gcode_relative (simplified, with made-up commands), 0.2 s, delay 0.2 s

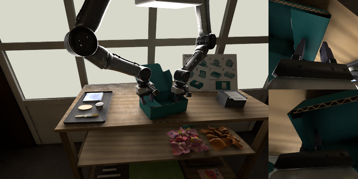R -71 -84 33, 0 0 -100, 18 98 0, 9. L -31 142 87, -4 -18 -98, 17 97 -19, 44. Base. Camera -580 548 480, 78 -46 -43, -51 -86 -2

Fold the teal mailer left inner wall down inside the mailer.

T1 G91 G1 X0.0 Y0.0 Z0.0 A0.0 B0.0 C0.0 S0.2
T2 G91 G1 X1.5 Y1.8 Z-10.4 A3.0 B-0.5 C-0.1 S24.9
